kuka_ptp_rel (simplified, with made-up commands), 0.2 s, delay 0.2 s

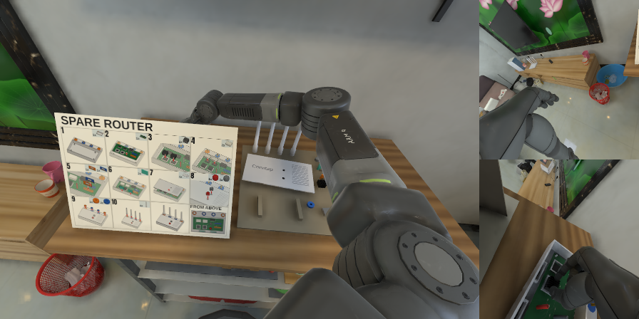R joints 96 48 -104 76 91 -39 3, 631 -269 44, 0 0 -100, 90 45 0, 4, tips 15 32 124, 16 60 125, 7 44 69, -10 41 62, -22 40 56. L joints 85 103 -33 127 99 -94 37, 298 418 325, 0 0 -100, -98 -17 0, 96, tips 15 12 123, 21 -106 124, 4 -106 125, -13 -107 122, -28 -104 102. Torso joints 222. Base. Head -39 40. Camera 111 -53 532, 52 -49 -70, -63 -77 7

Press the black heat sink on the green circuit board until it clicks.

R: PTP_REL {A1 -0.05, A2 -0.03, A3 0.02, A4 -0.06, A5 0.03, A6 0.01, A7 -0.05}
R: GRIP(0.0)
R: SET_thumb({thumb_x -0.5, thumb_y -6.7, thumb_z 2.8})
R: SET_index({index_x -0.9, index_y 5.6, index_z 1.8})
R: SET_middle({middle_x 0.1, middle_y 0.0, middle_z 2.1})
R: SET_ring({ring_x 0.1, ring_y -0.1, ring_z 2.1})
R: SET_little({little_x -0.8, little_y 0.0, little_z 2.8})
